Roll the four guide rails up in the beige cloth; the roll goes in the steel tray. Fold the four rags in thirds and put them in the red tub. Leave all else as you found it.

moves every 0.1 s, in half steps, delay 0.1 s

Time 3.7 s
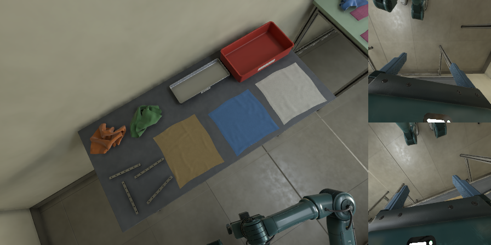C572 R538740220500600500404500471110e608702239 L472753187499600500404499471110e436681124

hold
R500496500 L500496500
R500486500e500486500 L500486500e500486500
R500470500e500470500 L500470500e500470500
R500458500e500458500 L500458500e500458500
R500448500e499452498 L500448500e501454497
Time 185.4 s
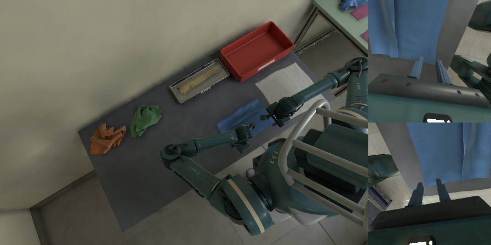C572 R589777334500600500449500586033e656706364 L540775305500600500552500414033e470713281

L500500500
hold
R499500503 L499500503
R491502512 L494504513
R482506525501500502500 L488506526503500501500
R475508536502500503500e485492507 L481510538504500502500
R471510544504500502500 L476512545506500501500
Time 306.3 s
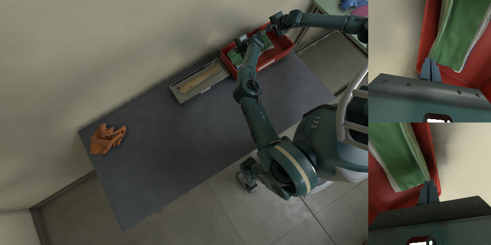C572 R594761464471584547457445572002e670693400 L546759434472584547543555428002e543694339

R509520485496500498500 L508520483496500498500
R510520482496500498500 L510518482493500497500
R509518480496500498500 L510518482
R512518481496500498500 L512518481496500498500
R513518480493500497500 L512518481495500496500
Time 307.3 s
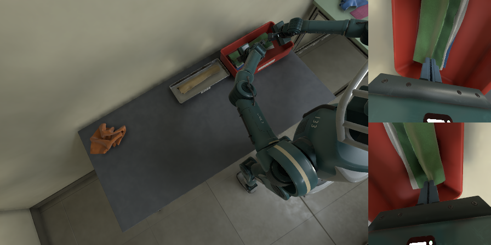C572 R599771455477589539454455576002e674695400 L552769425477589540546546424002e539696337

R506508491496500498500 L506508491
R502504496 L502504496
hold
hold
hold
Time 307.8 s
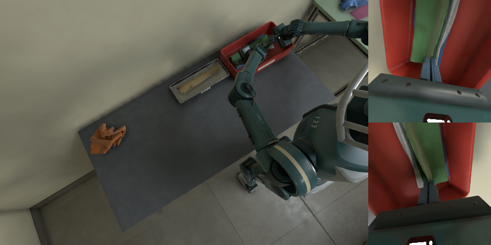C572 R601772452478591536453458578002e675696399 L553771422478590537547543423002e538696337

R501498497500500500510 L502498499500500500510
R502498496500500500512 L502498496500500500512
R504498495 L503498493
R505498492500500500507 L505498492500500500508
R504496491 L505496492
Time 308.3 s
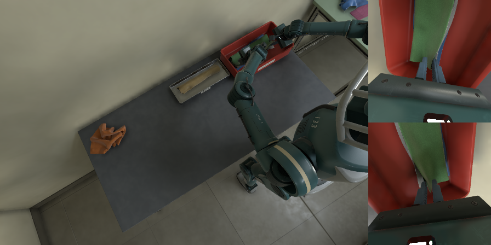C572 R602772451478591536453458578018e676695399 L554771421478590537547543423018e538696337

R505494492499500498507 L505494490499500498507
R506494491 L505494490497500499500
R507492489497500499503 L507494489496500498500
R509488488496500498500 L509488488496500498503
R508480486495500496503 L508480486496500498506
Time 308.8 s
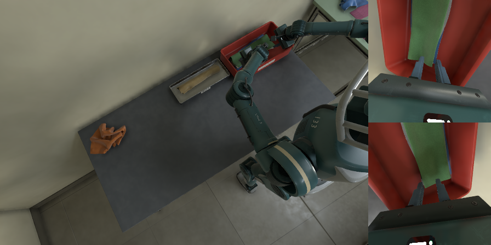C572 R603770449479591535453459578031e678694399 L555769419480591535547541422031e536694336

R507472484493500497500 L506472487493500497500
R507466489492500495500 L504466488492500495500
R505464492492498495500 L505462492491500494500
R502458496490498495500 L502458496490500495500
R502452496489500493500 L501452497490500495500
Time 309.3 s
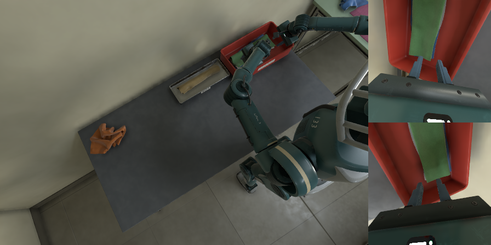C572 R605762446482594529451466580034e680691399 L557761416483594530549534420034e533689336

R501448497489500493500 L502448496489500493500
R501448497489500493500 L501450497487500494500
R502452499489500493500 L499454498490500495500
R501466497492500495500 L502466499492500495500
R501476497495500496500e489480502 L499478498493500497500
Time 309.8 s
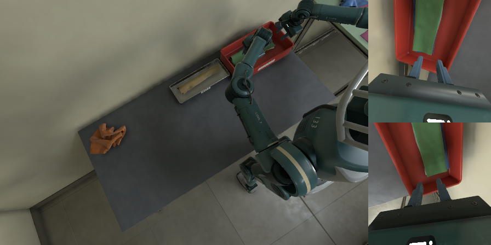C572 R606749445488597519449477583034e678685399 L557748415489597521550523417034e534684336

Re496488500 L500488500
R500496500
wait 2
L500500500
hold
B500501500
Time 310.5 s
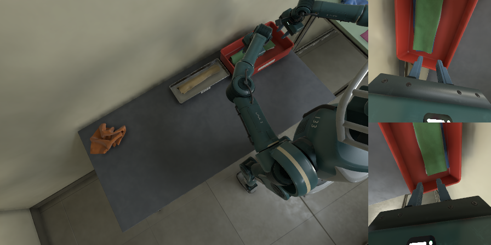C572 R605747445489598518449479584034e677683400 L557746415490598518550521416034e535683336

B500503500
B500506500
B500510500
B500512500
B500515500
